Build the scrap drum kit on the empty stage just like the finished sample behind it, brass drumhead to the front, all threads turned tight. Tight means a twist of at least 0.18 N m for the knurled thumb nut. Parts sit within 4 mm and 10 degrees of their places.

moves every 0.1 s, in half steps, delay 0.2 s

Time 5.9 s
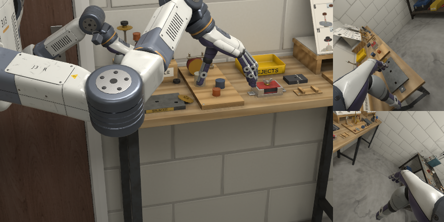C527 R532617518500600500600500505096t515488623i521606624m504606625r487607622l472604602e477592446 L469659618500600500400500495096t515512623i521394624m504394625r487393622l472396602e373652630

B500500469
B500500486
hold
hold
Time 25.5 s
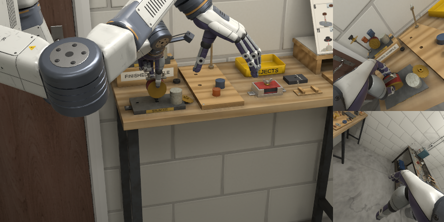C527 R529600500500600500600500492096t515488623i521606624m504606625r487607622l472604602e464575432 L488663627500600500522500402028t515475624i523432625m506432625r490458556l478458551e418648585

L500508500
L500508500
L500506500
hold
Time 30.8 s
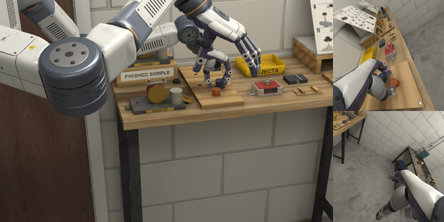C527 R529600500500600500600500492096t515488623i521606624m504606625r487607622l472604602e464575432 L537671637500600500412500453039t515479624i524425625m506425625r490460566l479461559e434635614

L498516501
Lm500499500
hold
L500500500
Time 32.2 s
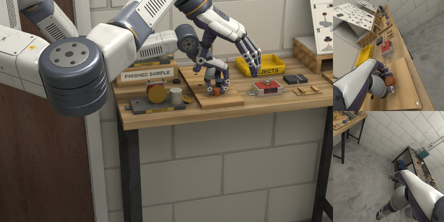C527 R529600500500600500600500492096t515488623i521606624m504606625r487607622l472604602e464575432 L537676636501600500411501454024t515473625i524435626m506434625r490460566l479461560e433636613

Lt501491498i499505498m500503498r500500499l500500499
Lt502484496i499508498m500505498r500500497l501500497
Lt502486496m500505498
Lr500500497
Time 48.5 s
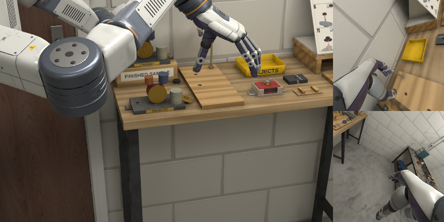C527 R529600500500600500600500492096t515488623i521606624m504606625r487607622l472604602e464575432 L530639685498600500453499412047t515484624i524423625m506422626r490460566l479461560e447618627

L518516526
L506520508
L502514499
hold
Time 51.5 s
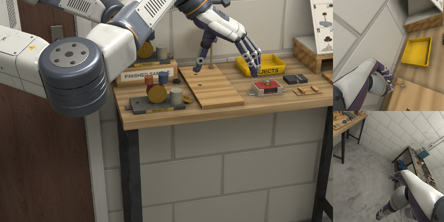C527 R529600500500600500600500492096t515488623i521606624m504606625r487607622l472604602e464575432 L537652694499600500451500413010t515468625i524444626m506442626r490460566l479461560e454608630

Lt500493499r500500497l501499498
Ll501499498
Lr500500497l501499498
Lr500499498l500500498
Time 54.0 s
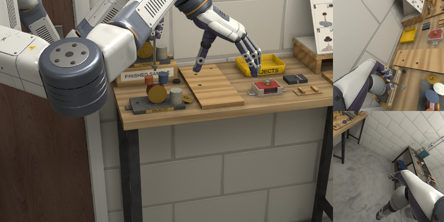C527 R529600500500600500600500492096t515488623i521606624m504606625r487607622l472604602e464575432 L486633652501600501448501414008t515466625i524444626m506442626r490457558l478459553e412642617

L466544409498502501500e440520449
L480556419
L490558439
L495550467e455504477
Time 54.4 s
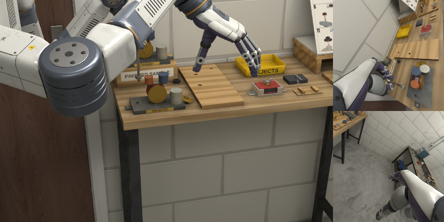C527 R529600500500600500600500492096t515488623i521606624m504606625r487607622l472604602e464575432 L473638633501600501447501415008t515466625i524444626m506442626r490457558l478459553e400646608

L498538487e466498499
L499522498
hold
hold
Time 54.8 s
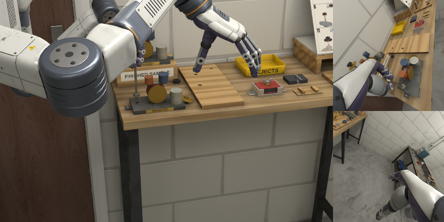C527 R529600500500600500600500492096t515488623i521606624m504606625r487607622l472604602e464575432 L472647625500600500447500415008t515466625i524444626m506442626r490457558l478459553e391647603

hold
L503502498502496499500
L505506497506492498500
L503510498
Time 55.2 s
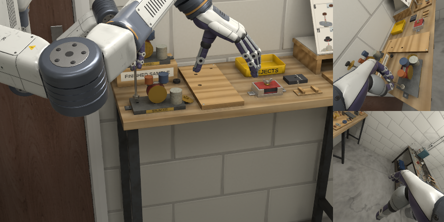C527 R529600500500600500600500492096t515488623i521606624m504606625r487607622l472604602e464575432 L471649625500600500447500415008t515466625i524444626m506442626r490457558l478459553e390647603

L502512499
hold
hold
hold
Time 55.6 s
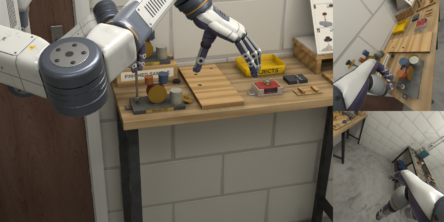C527 R529600500500600500600500492096t515488623i521606624m504606625r487607622l472604602e464575432 L472650625501600503450503413008t515466625i524444626m506442626r490457558l478459553e389648602

L499504498
L500510500
L500514500e490498507
L500512500e489496515
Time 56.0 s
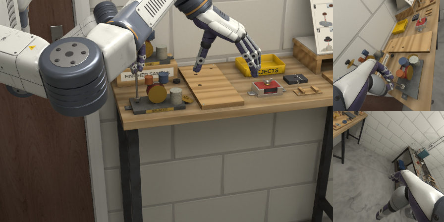C527 R529600500500600500600500492096t515488623i521606624m504606625r487607622l472604602e464575432 L472651625501600503450503413008t515466625i524444626m506442626r490457558l478459553e389648601

Le492496513
L500502500
hold
hold
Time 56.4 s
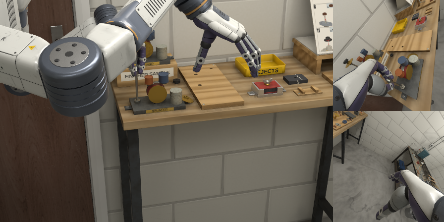C527 R529600500500600500600500492096t515488623i521606624m504606625r487607622l472604602e464575432 L472653625501600503450503413008t515466625i524444626m506442626r490457558l478459553e387647603

Lt501496499i500502499m500502499
L500498500t500501500i500501500m500501500
L500490500t500502500i500498500m500498500
L500478500t500504500i500496500m500495500
L500460500t500509500i500487500m500489500r500500502l500500501
L499448498i500487499m500490499
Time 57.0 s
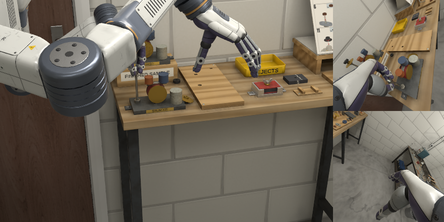C527 R529600500500600500600500492096t515488623i521606624m504606625r487607622l472604602e464575432 L472652625501600503450503413012t515468625i524443626m506441626r490457558l478459553e387647603

L499454498t500505499i500491499m500494499r500503504l501503503
L500466500t500501500m500499500r500502504l501502504
L500484500t500499500i499500500r499500503l500501503
L500494500i500501500r500499503l500500502
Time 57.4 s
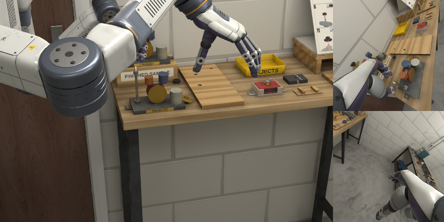C527 R529600500500600500600500492096t515488623i521606624m504606625r487607622l472604602e464575432 L472643624501600503450503413030t515476624i524430625m506431625r490459561l479461555e393647605

Lr500500502l500500502
Lr500501503
Ll500500502
Lt500501500i500498501m500501499r500500501
Lt500509501i499489502m499508494
Lt500522502i497476502m499519478
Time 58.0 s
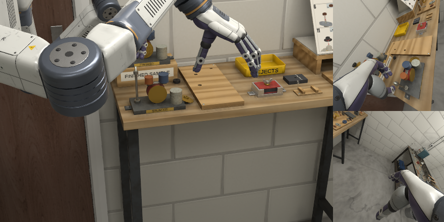C527 R529600500500600500600500492096t515488623i521606624m504606625r487607622l472604602e464575432 L472642624501600503450503413029t515475625i524431625m506431626r490460566l478461559e395647606

Lt500531500i495470499m499524461
Lt500528497i492475496m500516459
Li497486496m501506475
Li496494498m501500488
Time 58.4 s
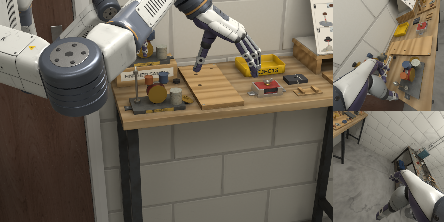C527 R529600500500600500600500492096t515488623i521606624m504606625r487607622l472604602e464575432 L472642624501600503450503413056t515500626i520404627m505454595r490459566l478461560e395647606

Lm501500495
Lm500500496
hold
L500496500500498500500t501485501i500511502
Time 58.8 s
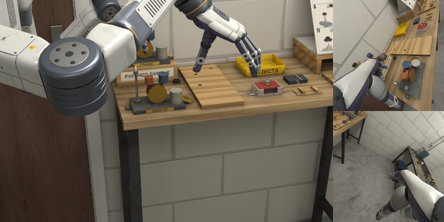C527 R529600500500600500600500492096t515488623i521606624m504606625r487607622l472604602e464575432 L472642624501600503450503413071t515512623i515395624m506456576r490459566l478461560e395647606

L503486501499494503500t501484500i500517500
L515486504499490506500t500485497i500516497e558510460
L533496509499484513500t500490492i500512490e587514415
L553520510497478517500t501488484i501512483e597506416
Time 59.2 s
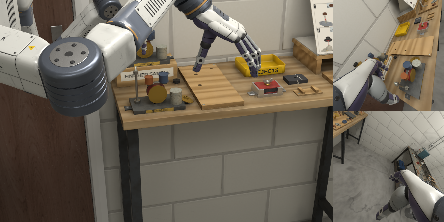C527 R529600500500600500600500492096t515488623i521606624m504606625r487607622l472604602e464575432 L472640625500600503452502412050t516498624i515408625m506456574r490459566l478461560e397647606

L571540512499474520500t501491486i501511487e590492455
L583556518499474520500t500489490i501510492
L586562523499472520500t500492497i500502499
L586564523499472520500t500494498i501504498m500500499r500500499l501500499
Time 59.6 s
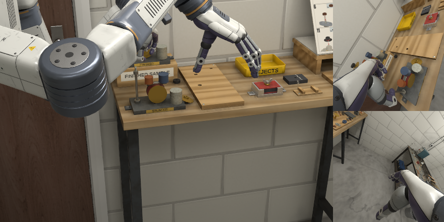C527 R529600499500600500600500492096t515488623i521606624m504606625r487607622l472604602e464575432 L483645627488599500466496406030t517485609i516424608m506456574r490459566l478461560e414648593

L585564521501472519500t500498499i500504500m501500500r500501500l501500500
L587564520501474519500t500499500m500500501
L587564520500472517500t500499500i500503501m500500501r500500501
L582562521500474517500t501497500
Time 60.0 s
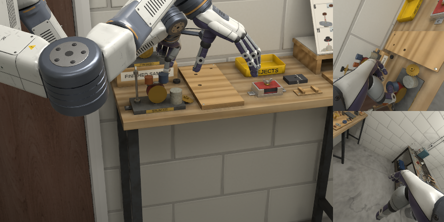C527 R529600500500600500600500492096t515488623i521606624m504606625r487607622l472604602e464575432 L497656631476597496483492402020t516478606i517428607m506456574r490460565l479461559e432642592

L569556518499478516500t501495499i501506498m500500498r500499499l500500499
L546548514500484510500t500499500i500500499m500500499r499500500l499500500
L518536505i500499500l500500501
L499522498m500500501r500500501l500500501
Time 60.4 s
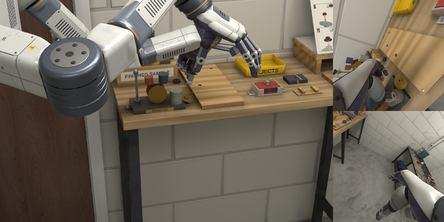C527 R529600500500600500600500492096t515488623i521606624m504606625r487607622l472604602e464575432 L514669635464593490503490401014t517474606i517433607m506457574r490459566l479461559e450631592

L494510499
hold
hold
hold
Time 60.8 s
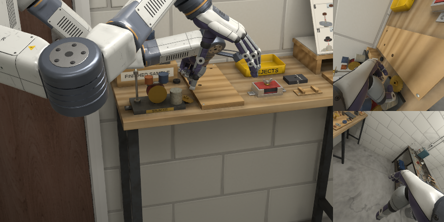C527 R529600500500600500600500492096t515488623i521606624m504606625r487607622l472604602e464575432 L515673635463592489505490401017t517475606i517431608m506457574r490460566l479461560e453628593

L495510496
L488522494504498499500
L480538492
L478548493504500499500
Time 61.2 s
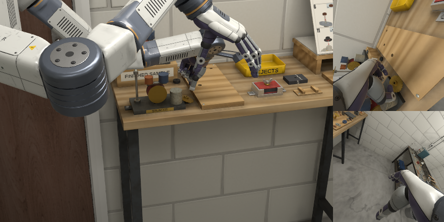C527 R529600500500600500600500492096t515488623i521606624m504606625r487607622l472604602e464575432 L514674635464593489505491401017t517476606i517431608m506457574r490460566l479461560e453629593

L481544496
L486532497
L494516499
hold
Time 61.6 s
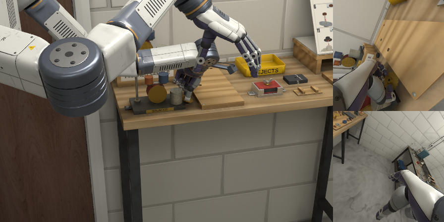C527 R529600500500600500600500492096t515488623i521606624m504606625r487607622l472604602e464575432 L511682634464593492506493400017t517476606i517431608m506457574r490460566l479461560e449632591

hold
Lt501500500
hold
L498508497i500499502
L497512495
L495512496498498501500
Lt500500501
Li499499503
